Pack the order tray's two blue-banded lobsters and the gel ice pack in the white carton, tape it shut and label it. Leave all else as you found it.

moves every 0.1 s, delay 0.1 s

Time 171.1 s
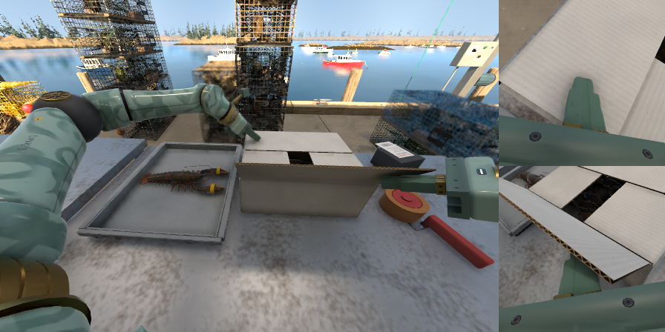C538 R568556316436550559568500574000e625539217 L507573387567570524533500406000e415531328 E531538

R501487532498502497500e488487530
R502492534497503497500
R502497535498503497500
R501503534498503497500
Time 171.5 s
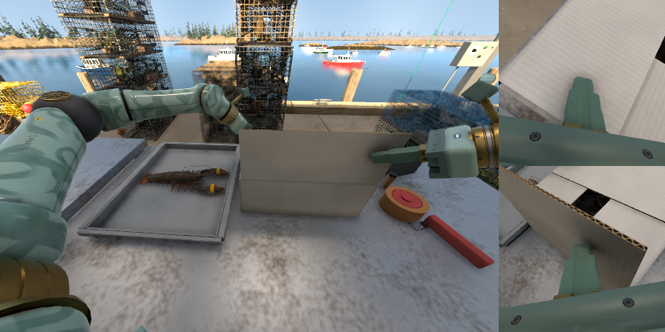C538 R569551330440555558569501572000e620532230 L507573387567570524533500406000e415531328 E531538

R502508533498503497500
R502512533498503496500
R501517529497503496500
R501522525497502497500
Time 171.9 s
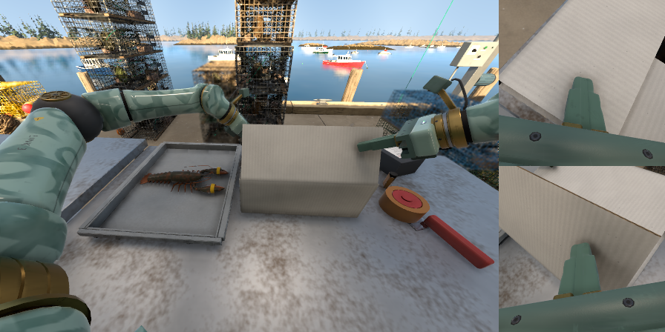C538 R569554344444560557572500569000e612531243 L507573387567570524533500406000e415531328 E531538

R501527521498502497500
R501530519498501497500
R501532515497501497500
R500536513496501496500
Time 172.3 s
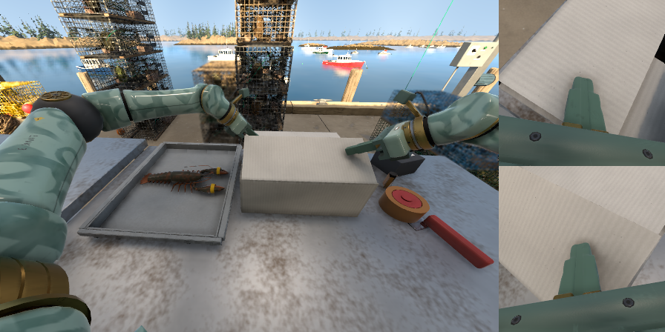C538 R570563353448565556573500568000e605534252 L507573387567570524533501406000e415531328 E531538

R500522507
hold
R500504500
hold
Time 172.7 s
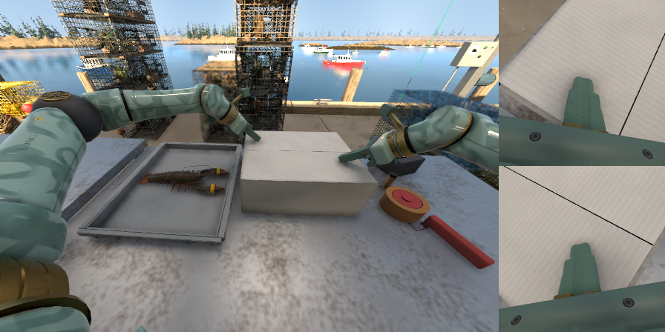C538 R570572357451568554574500567000e601537255 L507573387567570524533500406000e415531328 E531538

hold
R503489490 L494487504499499500500
R507473482500502500500 L487471507500498500500
R509464477501503501500 L483460505501496499500
R510464476500503501510 L481459500501494498500e486484491
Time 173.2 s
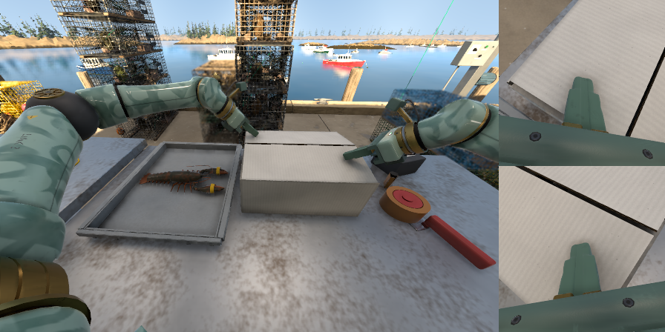C538 R571566353452568555575500566000e604533251 L504567388567570525535500406000e413529326 E531538

R512465474499506503507 L479458493501491498500
R514466471498511506500 L480459483501490498518
R517472467498517510500e522484460 L488461472501490498500
R519480467497522513513 L499466463501491498540
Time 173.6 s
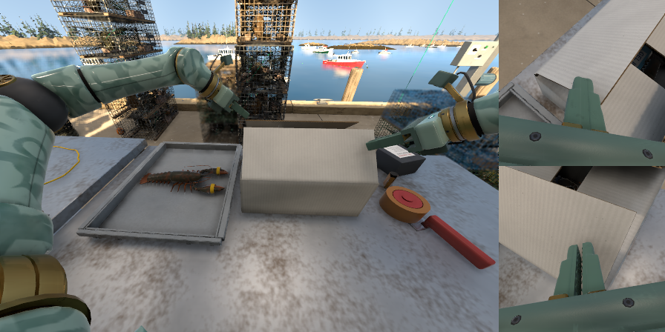C538 R577551342454566560581504558004e613525239 L496550385565568534546500411003e405523320 E531538

R520486467496524514500 L515476457500493499530
R521488468496525514515 L526484454500496499536
R521489468496525515500 L532488451501498499500
R520489468495525515507 L532489451500499499533
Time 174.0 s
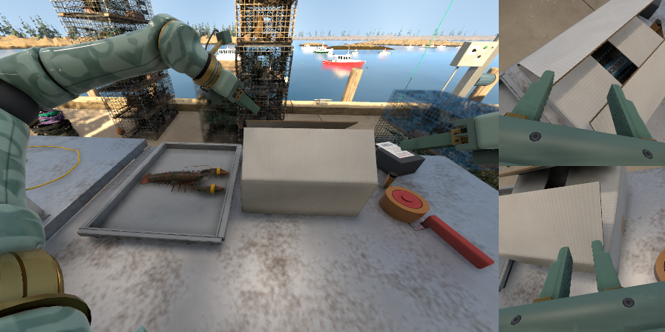C538 R586544328465561572594524526024e621521220 L501539367563566542555500417077e402518317 E531538

R520489469495525515500 L532489452500499499500
R521490469496525515507 L529490455500499499500
R521490468496525514500 L518494472
R521489467495525514507 L506498491
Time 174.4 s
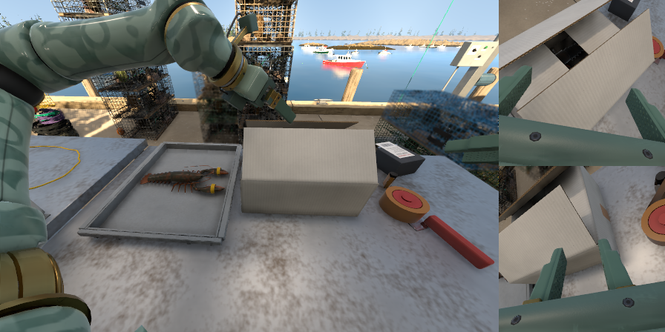C538 R595540314480559579588546488038e624519203 L515534347562565544557500418110e409510318 E531538

R520490468495525514500
R520490468496525514507e498499473
R521490467496525515500e497499474 L500500499
R520490468496524514500
